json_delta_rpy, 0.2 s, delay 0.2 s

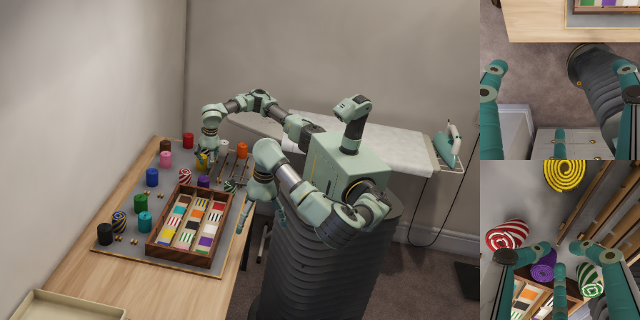R 393 -456 916, 1 0 -100, -87 49 -1, 30, tips 0 -23 146, 20 11 147, -20 11 147. L 422 163 1126, 0 0 -100, 0 -100 0, 142, tips 0 82 147, 71 -41 147, -71 -41 147. Base. Camera 900 1118 2014, -32 -78 -54, -94 32 10

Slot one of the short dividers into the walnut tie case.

{"right": {"position": {"x": -25.3, "y": -37.7, "z": 0.7}}}
